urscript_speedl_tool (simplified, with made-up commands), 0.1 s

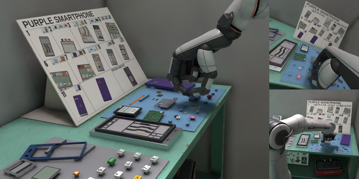R 132 290 833, -13 98 -13, -77 -2 64, 0, tips 24 53 155, 26 77 157, 9 63 96, -14 59 85, -31 58 77. Base. Camera 1098, -2 30 95, 100 5 0

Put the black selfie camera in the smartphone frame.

speedl(in_tool([0.205, 0.091, 0.034, 0.02, 0.02, -0.11]), a=5)
rq_move(255)
set_thumb([0.000, 0.000, 0.000])
set_index([0.000, 0.000, 0.000])
set_middle([0.000, 0.000, 0.000])
set_ring([0.000, 0.000, 0.000])
set_little([0.000, 0.000, 0.000])
set_base([0.000, 0.000, 0.00])
